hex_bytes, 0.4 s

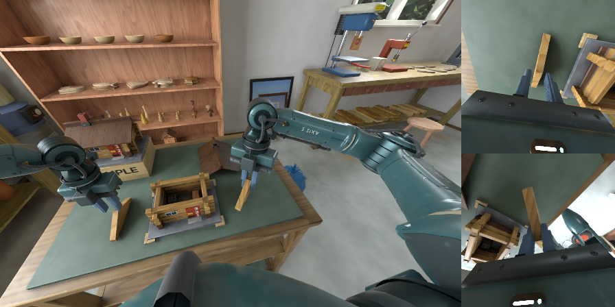R 52 357 285, -7 99 -16, 89 -1 -45, 14. L -355 415 247, -1 100 0, 98 1 18, 27. Base. Camera 500, 0 64 77, 100 0 0

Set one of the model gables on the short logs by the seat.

73A51D808770806476EA9800800800800800800C0C800800800
